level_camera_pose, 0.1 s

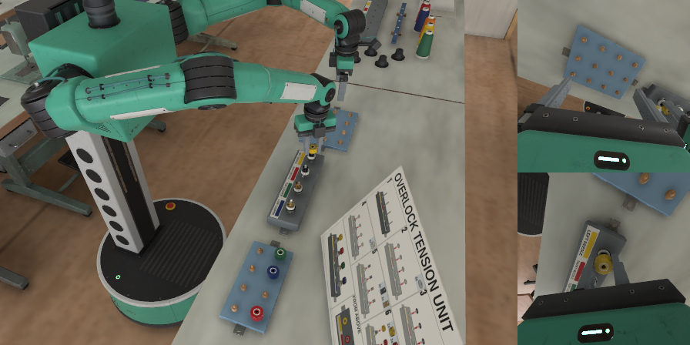R 148 767 880, 0 100 0, 97 0 23, 27. L 251 679 1083, -1 100 0, -10 0 -99, 110. Base. Camera 848, -1 70 71, 100 2 0
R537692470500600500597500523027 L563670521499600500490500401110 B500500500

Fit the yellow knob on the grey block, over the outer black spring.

R537692470501600499597499476023
